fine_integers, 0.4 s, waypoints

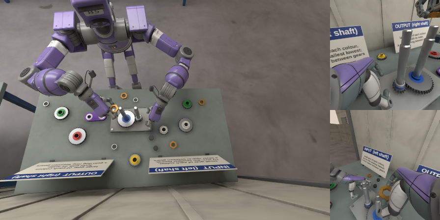R 571 10 225, -12 47 -88, 97 24 0, 24, tips 17 20 107, 17 72 107, 6 45 63, -10 43 55. L 590 151 71, -13 -47 -87, -96 28 0, 27, tips 16 -18 106, 16 -76 107, 6 -44 74, -10 -40 66. Base. Camera 874 152 944, -33 12 -93, 19 98 6
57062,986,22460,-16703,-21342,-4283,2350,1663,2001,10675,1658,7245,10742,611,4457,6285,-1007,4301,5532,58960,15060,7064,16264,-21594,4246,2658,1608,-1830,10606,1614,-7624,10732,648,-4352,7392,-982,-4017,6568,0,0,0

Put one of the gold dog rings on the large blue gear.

56434,3472,21848,-16705,-21343,-4282,869,1769,3348,10268,1855,5922,10244,611,4459,6276,-1005,4273,5579,58982,15036,7052,16264,-21595,4246,2668,1600,-1817,10603,1610,-7543,10776,649,-4396,7360,-985,-4035,6536,-13,19,0
